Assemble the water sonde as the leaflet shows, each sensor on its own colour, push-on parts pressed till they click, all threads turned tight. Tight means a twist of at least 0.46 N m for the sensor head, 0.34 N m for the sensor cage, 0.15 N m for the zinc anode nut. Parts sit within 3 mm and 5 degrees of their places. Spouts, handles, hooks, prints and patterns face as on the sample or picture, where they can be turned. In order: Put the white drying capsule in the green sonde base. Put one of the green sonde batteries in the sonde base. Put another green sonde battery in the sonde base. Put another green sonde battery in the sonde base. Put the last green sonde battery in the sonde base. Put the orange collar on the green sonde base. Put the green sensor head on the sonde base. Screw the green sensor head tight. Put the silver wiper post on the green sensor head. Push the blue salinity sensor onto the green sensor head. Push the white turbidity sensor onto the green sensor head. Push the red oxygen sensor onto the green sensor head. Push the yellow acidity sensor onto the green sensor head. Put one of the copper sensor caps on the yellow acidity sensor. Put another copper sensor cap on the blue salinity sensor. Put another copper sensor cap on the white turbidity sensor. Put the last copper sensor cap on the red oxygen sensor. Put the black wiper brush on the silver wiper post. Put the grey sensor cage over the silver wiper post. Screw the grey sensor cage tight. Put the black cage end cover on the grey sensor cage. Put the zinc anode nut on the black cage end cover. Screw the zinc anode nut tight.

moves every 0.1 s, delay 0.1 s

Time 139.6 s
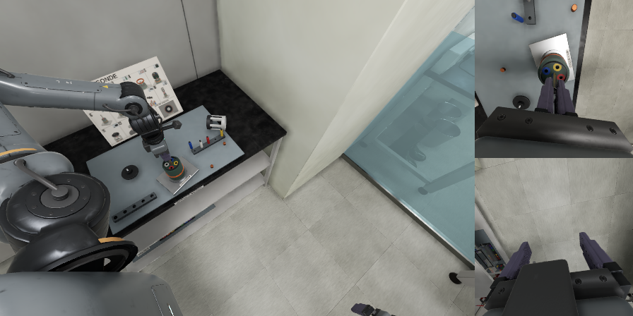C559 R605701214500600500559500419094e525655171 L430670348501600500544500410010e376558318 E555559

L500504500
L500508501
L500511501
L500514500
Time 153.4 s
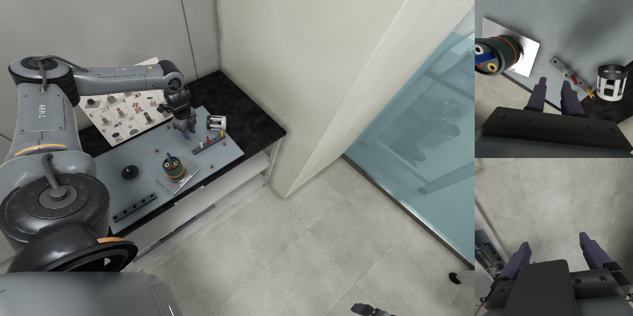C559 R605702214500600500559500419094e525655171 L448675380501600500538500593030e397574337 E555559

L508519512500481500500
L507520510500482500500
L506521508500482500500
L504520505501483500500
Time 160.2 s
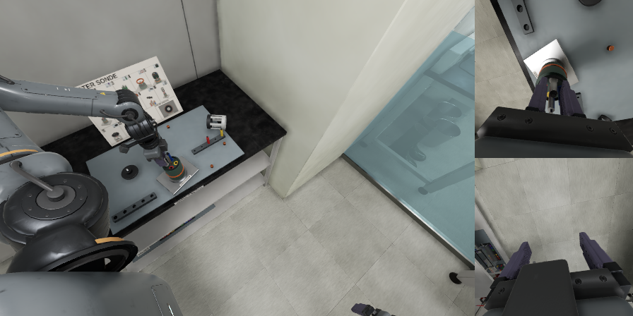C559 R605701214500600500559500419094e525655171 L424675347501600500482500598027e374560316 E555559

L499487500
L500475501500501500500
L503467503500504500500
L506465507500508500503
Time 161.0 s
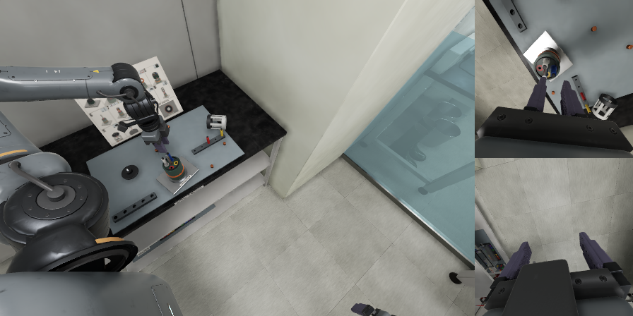C559 R605701214500600500559500419094e525655171 L430659354501600500504500600030e374557316 E555559

L522506524500518500500
L522508524500518500500
L521509524500517500500
L521510524501517500500
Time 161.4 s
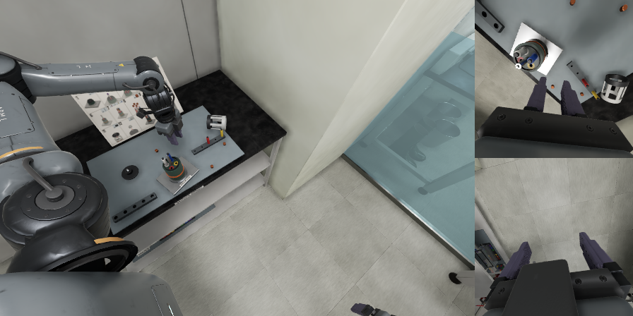C559 R605702214500600500559500419094e525655171 L441663367501600499534501594030e385566329 E555559

L521512523501518500500
L521513523500518500500
L520514523500517500500
L519515522501517500500
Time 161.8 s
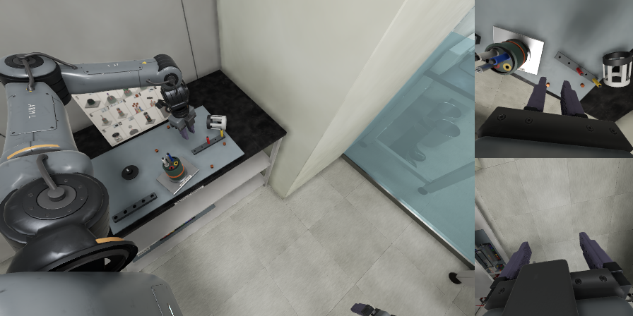C559 R605702214500600500559500419094e525655171 L449668376501600499556501583030e393571335 E555559

L518517521501518500500
L518519521501518500500
L517521519501518500500
L515523517500517500500
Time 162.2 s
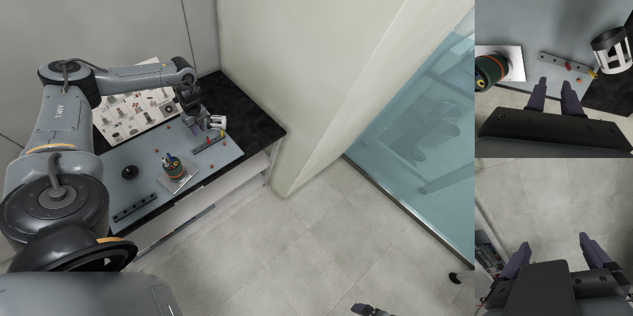C559 R605702214500600500559500419094e525655171 L458677386500600499578500562030e407580342 E555559

L512526515500517500500
L510527511501517500500
L506524507501514500500
L503518503501510500500
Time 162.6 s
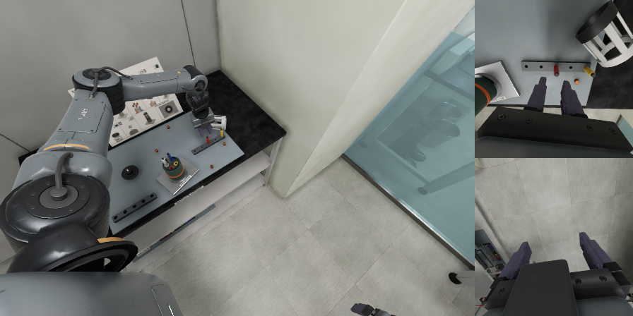C559 R605702214500600500559500419094e525655171 L462688391500600499591500541030e417586345 E555559

L501510501500506500500
L499503501500502500500
L500500500
L500500500
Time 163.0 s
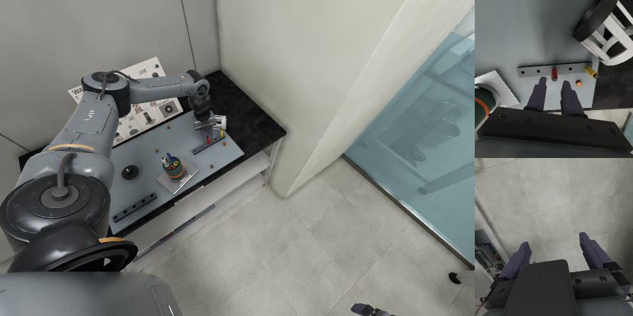C559 R605702214500600500559500419094e525655171 L463691392500600499593500536030e418587345 E555559

L500502500
L501508500
L501515499501500500500
L500519499
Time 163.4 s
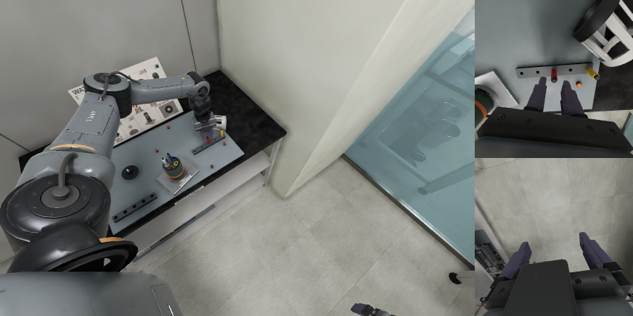C559 R605702214500600500559500419094e525655171 L463694392500600500593500536030e419589345 E555559

L500518500
L500513500
L500508500500500500470
L499505500
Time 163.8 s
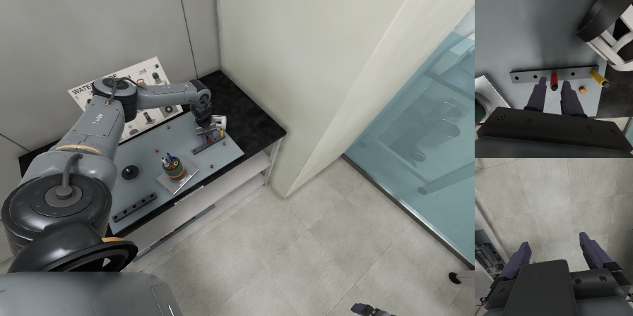C559 R605702214500600500559500419094e525655171 L463700391500600500593500536030e421592344 E555559

L500503500
hold
hold
hold
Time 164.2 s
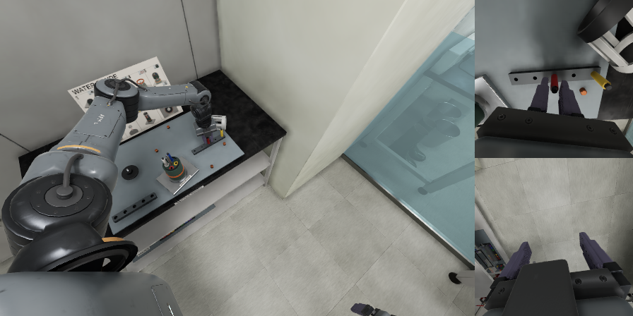C559 R605702214500600500559500419094e525655171 L463701392500600500593500536015e422592344 E555559

hold
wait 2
L500487500
L499472499
L496460496500502500500
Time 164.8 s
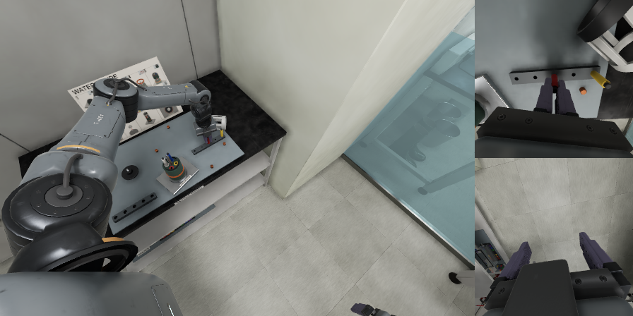C559 R605702214500600500559500419094e525655171 L463699391500600501593500536012e421591344 E555559

L493454490500503500500
L488454482499503500500
L484458475499503500500
L481462470499503500500
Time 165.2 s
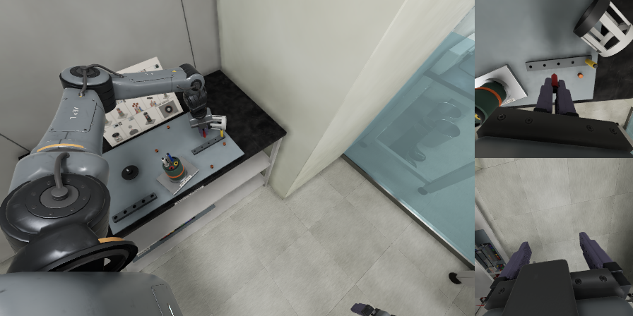C559 R605702214500600500559500419094e525655171 L460680387500600501594499533012e409581343 E555559

L478466467499504500500
L477469465499504500500
L475472462499503500500e465480477
L474476460499503500500e465483473
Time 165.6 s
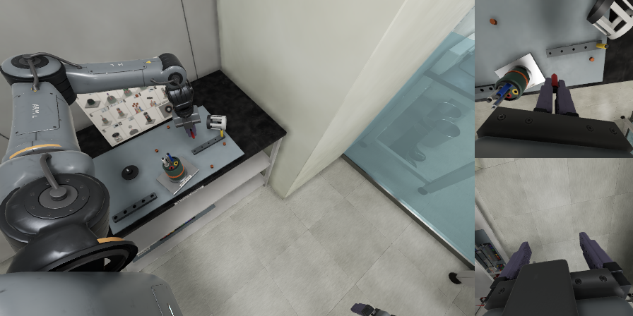C559 R605702214500600500559500419094e525655171 L449662371500600501596500527012e389568332 E555559

L474479459499504500500e468480471
L473483458499504500500e471473469
L473489458499503500500e476467468
L476503462499503500500e484473474
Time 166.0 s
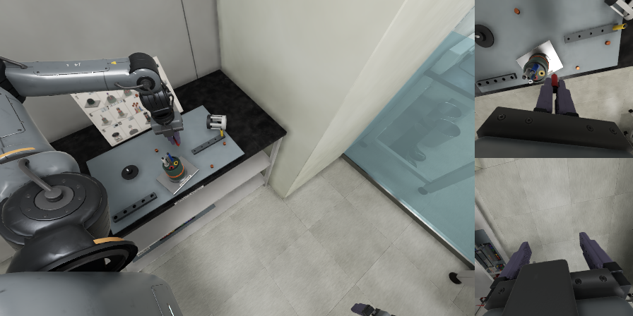C559 R605702214500600500559500419094e525655171 L439654355500600501597500522012e379560322 E555559

L480517469500503500500e489485481
L489529483
L496534495
L500529500
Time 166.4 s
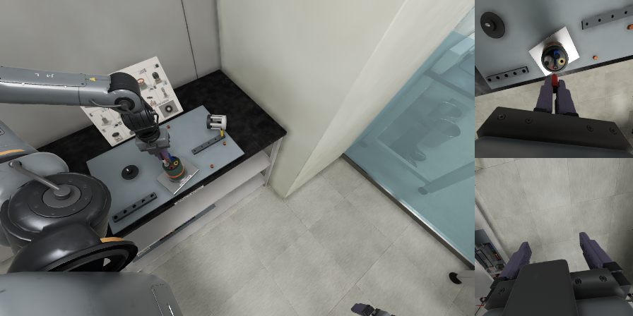C560 R605701214500600500559500419094e525655171 L431660342500600501598500519012e374553314 E555559

L501521501
L500511500
L499503500
hold
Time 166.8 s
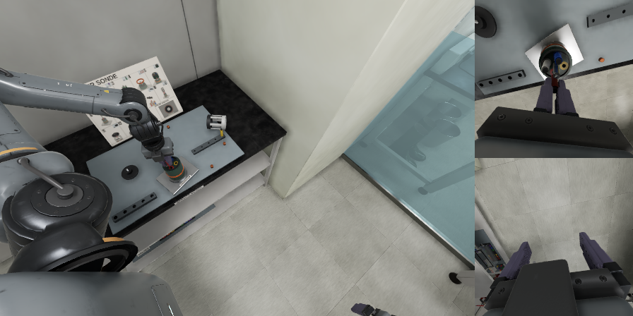C559 R605701214500600500559500419094e525655171 L431670342500600500598500519012e377556318 E555559

hold
L501504500
L501509500499500500500
L500509500
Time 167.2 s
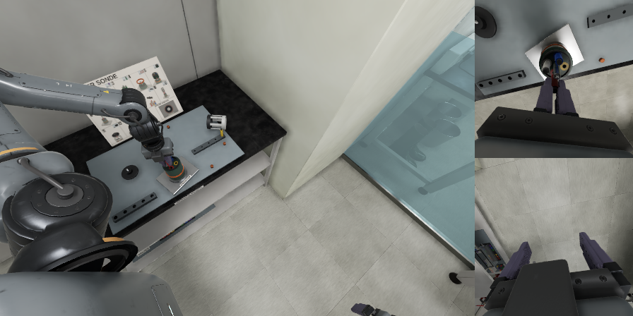C559 R605701214500600500559500419094e525655171 L431671342500600501598500519012e377556319 E555559

L500506500
L500505501
L500505500
hold
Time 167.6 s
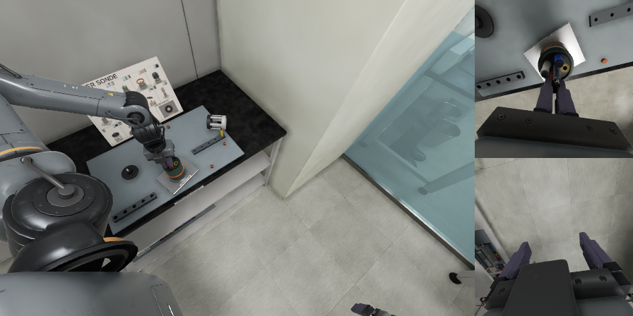C559 R605701214500600500559500419094e525655171 L431674342500600500598500519012e378557320 E555559

L500501500
L500500500
hold
L500500500
L500504500
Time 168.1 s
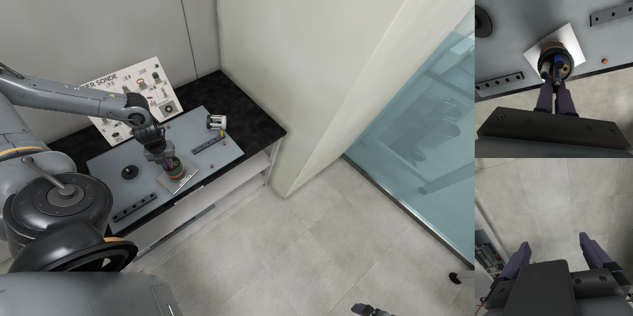C559 R605701214500600500559500419094e525655171 L431675342500600500598500519012e378557321 E555559

L500508500
L500511500
L500514500
L500515500
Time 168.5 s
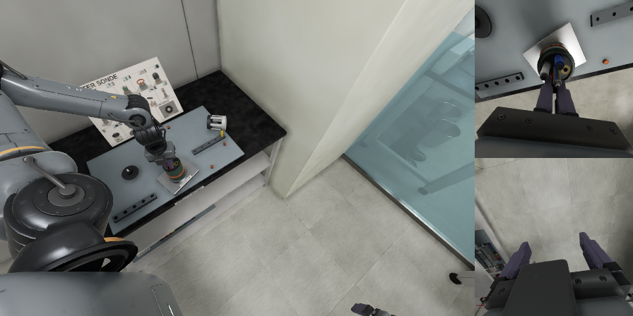C559 R605702214500600500559500419094e525655171 L431676342500600500598500519012e379558321 E555559

hold
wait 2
L500508500
L500501500500499500515
L500500500
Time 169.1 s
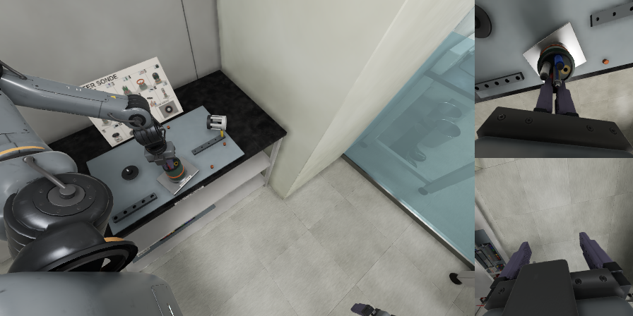C559 R605702214500600500559500419094e525655171 L431676342500600500598500519012e379558321 E555559

hold
hold
hold
hold
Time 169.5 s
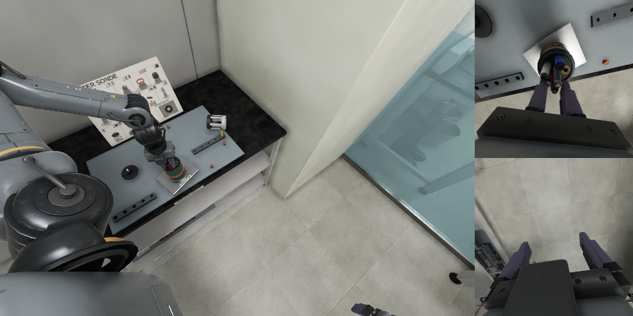C559 R605701214500600500559500419094e525655171 L431676342500600500598500520027e379557321 E555559

L501498500
L501487500e495498494
L500475501e492494489
L502465505500501500500e492491488
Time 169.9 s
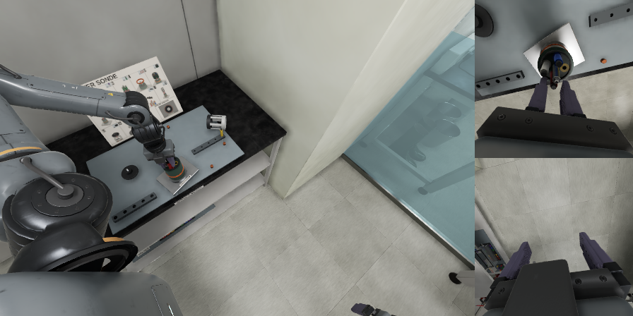C559 R605701214500600500559500419094e525655171 L431672342500600500598500520027e378557320 E555559

L508461511500502500503e494494492
L517472523500502500500
L526486534499503500500
L531496539499503500500
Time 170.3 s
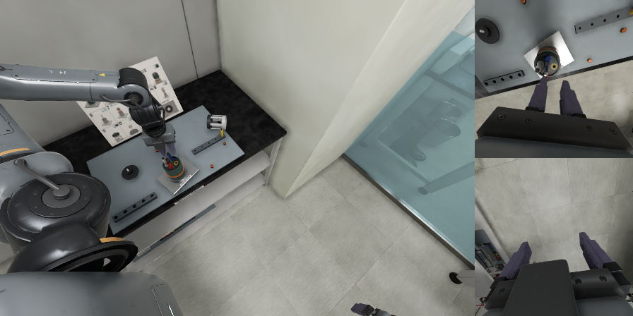C559 R604702214500600500559500419094e525655171 L436658349500600500599500517029e376555318 E555559

L532502540500503500500
L531506540501504500500
L530509539501504500500
L530511539500503500500
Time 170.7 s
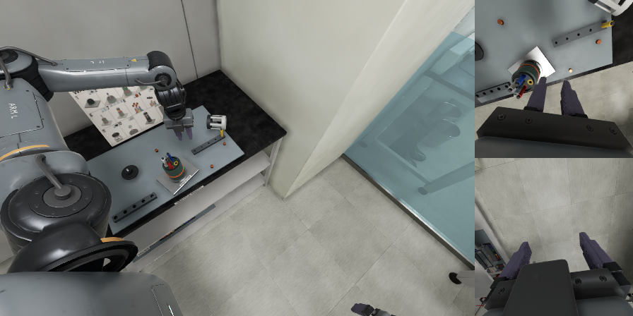C559 R605701214500600500559500419094e525655171 L452660369501600499599499511030e392568334 E555559

L530513539500503500500
L529516538501503500500
L528518537501503501500
L527521537501504501500
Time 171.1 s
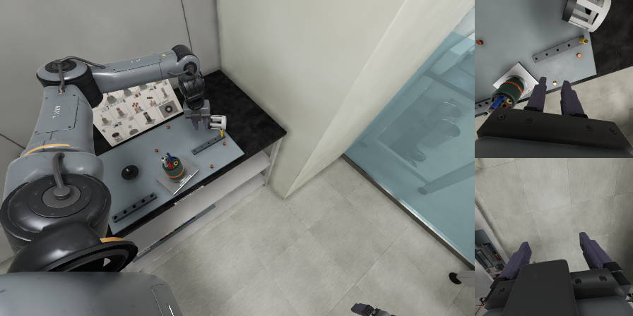C559 R605701214500600500559500419094e525655171 L463666384501600499600499507030e405577341 E555559

L527523536501504500500e547518511
L525527534501503500500e551515509
L523530532501503500500
L518532525502503500500
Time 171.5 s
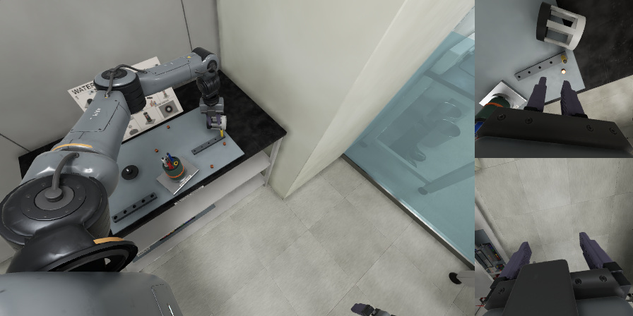C559 R605702214500600500559500419094e525655171 L476679401500600498600500501030e433589347 E555559

L512531517502502500500
L505526510501502500500
L502519506
L500510504
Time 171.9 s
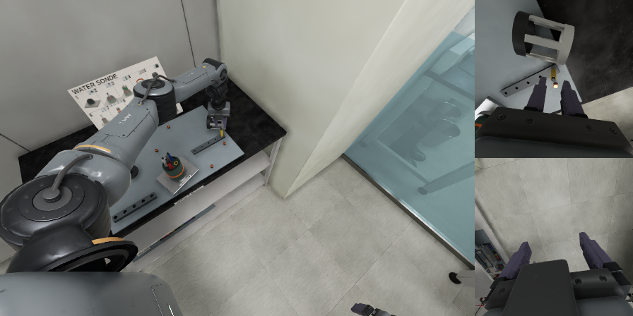C559 R605701214500600500559500419094e525655171 L479689406501600499600499498030e446593346 E555559

hold
hold
hold
L500508499
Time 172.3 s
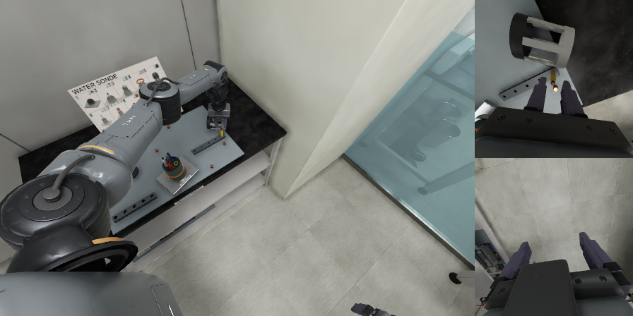C559 R605702214500600500559500419094e525655171 L479691406500600499600500498030e449595345 E555559

L500516499501501501500
L500519499
L500518500
L500514500
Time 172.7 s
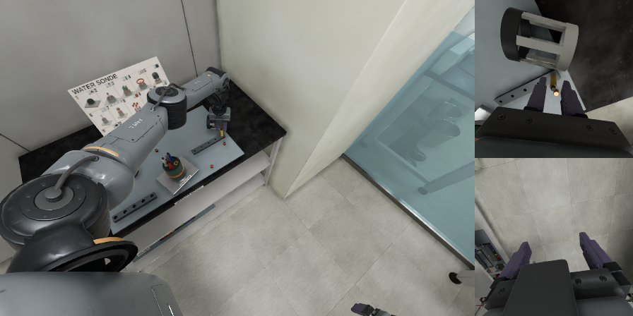C559 R605702214500600500559500419094e525655171 L479697406500600500600500497030e453597344 E555559

L500509500500500500470
L499505501
Le501500500
hold
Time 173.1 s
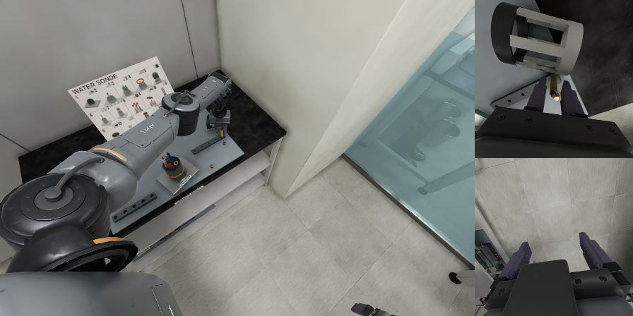C559 R605701214500600500559500419094e525655171 L479701406500600500600500497030e461601341 E555559

hold
hold
hold
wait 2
L500488500
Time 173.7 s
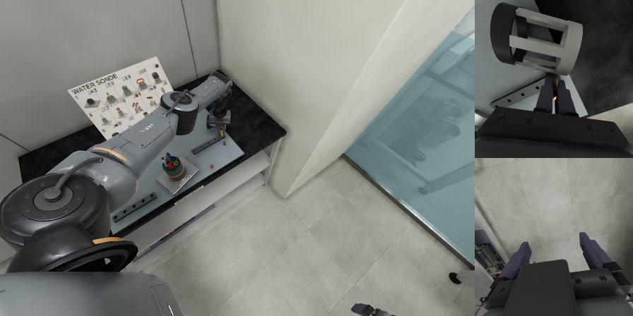C559 R605701214500600500559500419094e525655171 L479701406500600500600500497012e460600342 E555559

L500474500500501500500
L497463497500508499500
L494461492500515499500
L490462487499518500500
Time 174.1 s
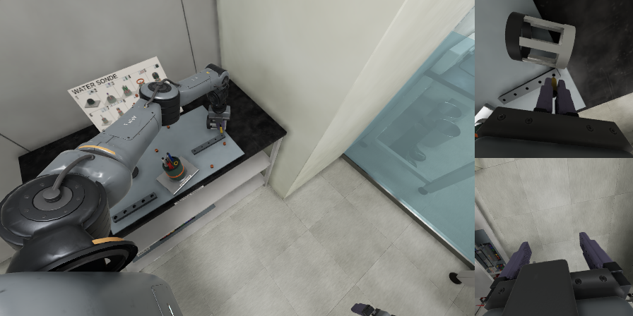C559 R605701214500600500559500419094e525655171 L479691406500600501600500492012e446594346 E555559

L487465482499518500500e460477503
L485467479499518500500e459478499
L482471476499518500500e460482496
L480474473499518500500e460483493
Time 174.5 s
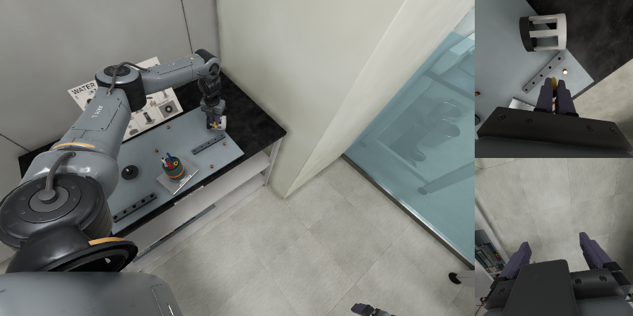C559 R605702214500600500559500419094e525655171 L472673397500600501592500462012e421582346 E555559

L480476472500518500500
L479478471500518500500
L478479471499518500500
L477481470499517500500
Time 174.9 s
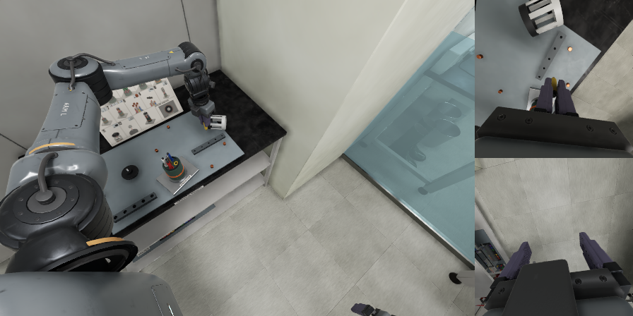C559 R605701214500600500559500419094e525655171 L464663386500600502581501441012e408576343 E555559

L477483469499517500500
L476485469499518500500
L476487469499518500500
L475489468499518500500
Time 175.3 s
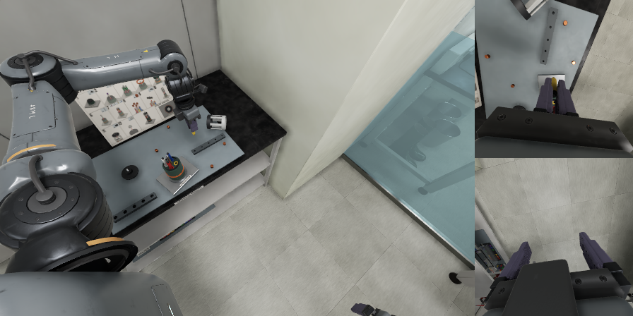C559 R605701214500600500559500419094e525655171 L453655373500600501562501421012e393570335 E555559

L475490467499518500500e472477476
L475494467500517500500e476469475
L475499468500517500500e481466475
L479511473499516500500e487475481
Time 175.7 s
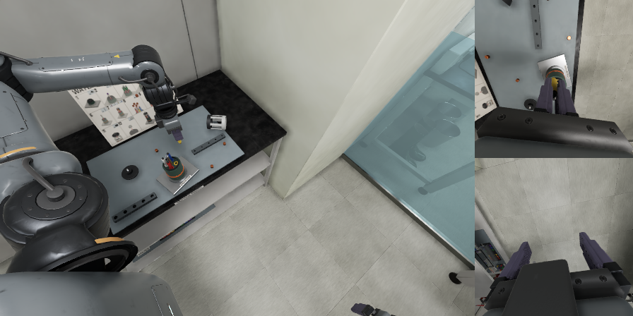C559 R605702214500600500559500419094e525655171 L441652356500600501535501406012e379557322 E555559

L485523480499514500500
L492532490500508500500
L498534497
L500529500
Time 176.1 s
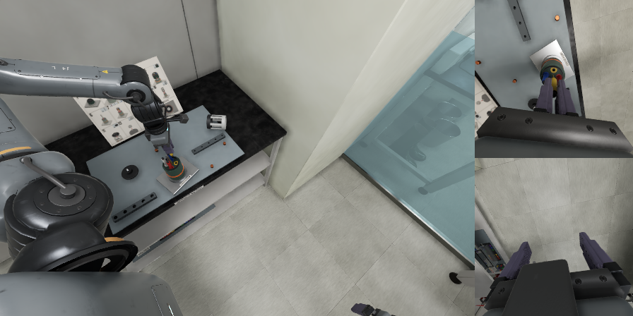C559 R605701214500600500559500419094e525655171 L435660349500600500519500402012e379554320 E555559

L500520501
L500511500
hold
hold
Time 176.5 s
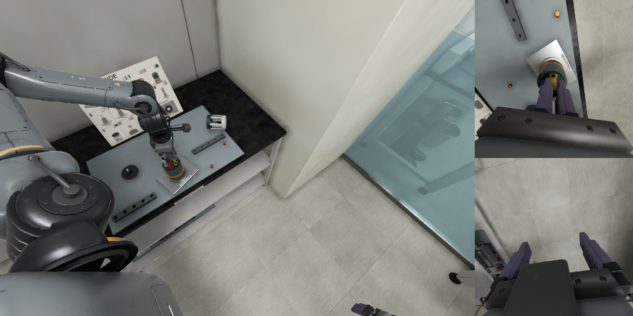C559 R605701214500600500559500419094e525655171 L435670349500600500519500402012e381557324 E555559

hold
hold
L500504500
L500508500500501499500
L500509500
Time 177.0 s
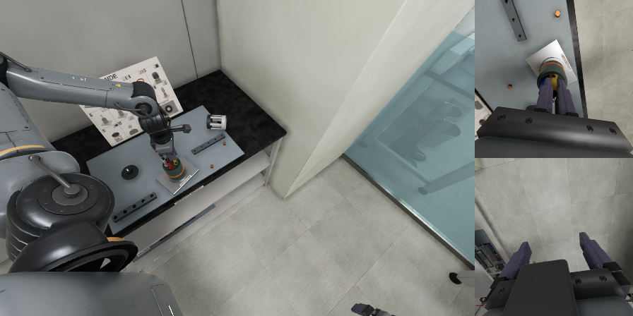C559 R605701214500600500559500419094e525655171 L436671349500600500519500402012e381557324 E555559

L499507500
L500505500
L500504500
hold
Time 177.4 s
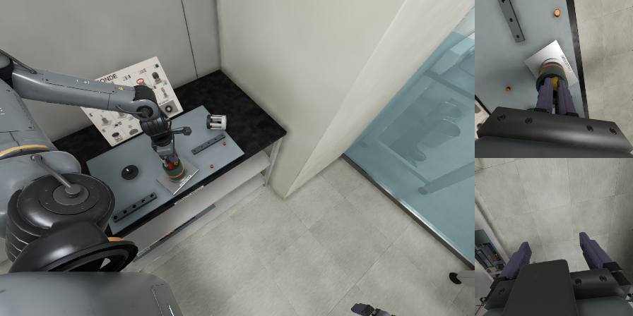C559 R605701214500600500559500419094e525655171 L435674349501600500518500402012e382558325 E555559

hold
hold
L500504500
L500509500
L500511500
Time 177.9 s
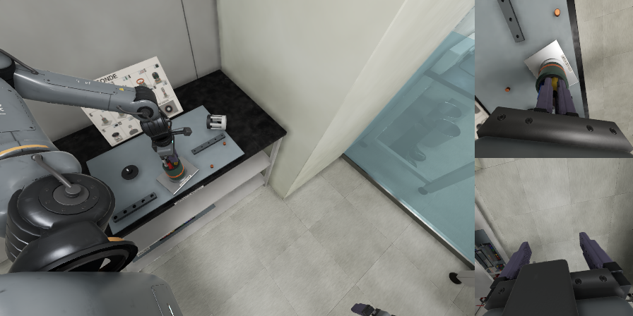C559 R605701214500600500559500419094e525655171 L435675349501600500518500402012e382559325 E555559

L500514500
hold
L499515500
hold
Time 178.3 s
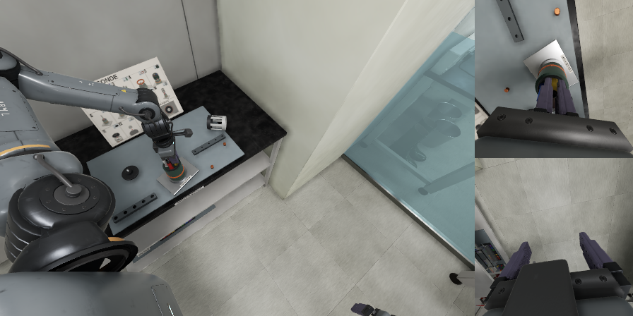C559 R604702215500600500559500419094e525655171 L436676349500600500518500402012e383559326 E555559

hold
L500507500
L500501500500500500515
L500500500
L500499500
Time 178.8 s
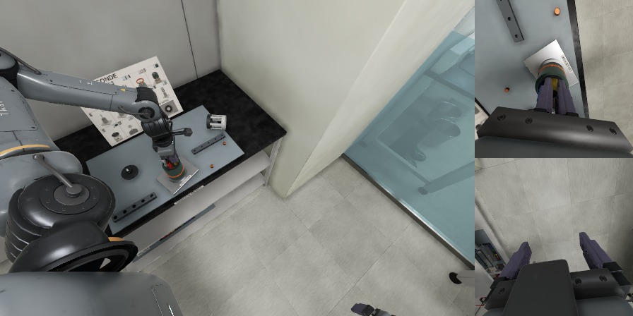C559 R605701214500600500559500419094e525655171 L435675349500600500518500402012e383559326 E555559

hold
hold
hold
L500498501
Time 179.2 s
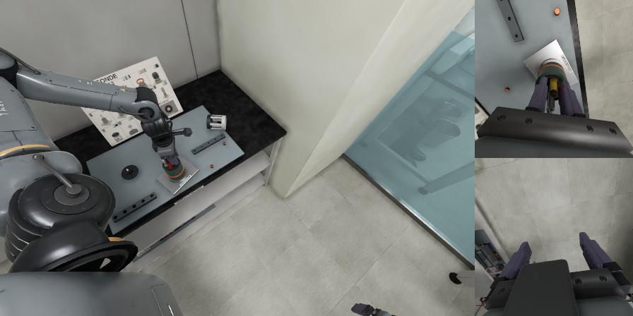C559 R605701214500600500559500419094e525655171 L435675349501600500518500402027e383559326 E555559

L500488500
L501477500e493494492
L506470502e492496492
L515472505500499500505
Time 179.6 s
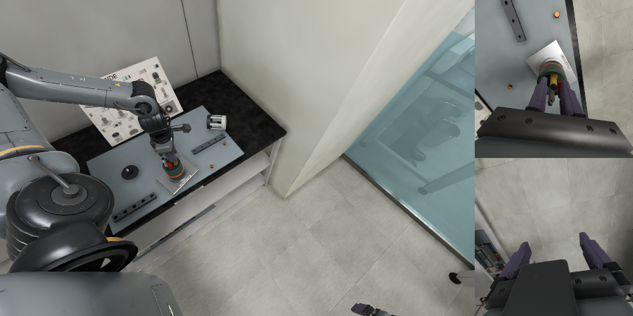C559 R605702214500600500559500419094e525655171 L436668349501600500518500402027e381557324 E555559

L527492508
L537514511500499500500
L540527511500499500500
L537531511500499500500
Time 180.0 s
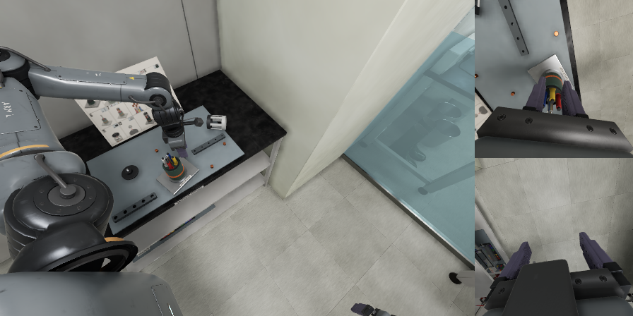C559 R605702214500600500559500419094e525655171 L449668353501600500520500402032e386563329 E555559

L534534510500499500500
L531537509500498500500
L527540508
L522542506501499500500
